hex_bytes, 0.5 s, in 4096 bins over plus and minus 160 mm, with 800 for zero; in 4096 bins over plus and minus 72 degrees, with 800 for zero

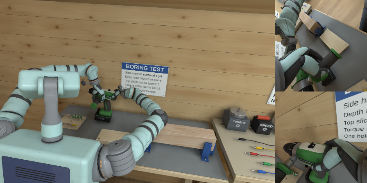R -152 557 1072, -85 52 6, 6 -2 100, 53, tips 13 9 104, 19 75 105, 5 75 105. L -232 546 972, -34 94 9, -93 -35 8, 25, tips 14 -21 104, 17 -59 105, 4 -59 104. Base. Camera 776, 2 43 90, 100 -5 0

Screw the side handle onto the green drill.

7EE8037EB80080080087D80C80C7FE8008008008008008007F77D47E54A37FB818D727E698589A8086D88657FB76B82F800800800
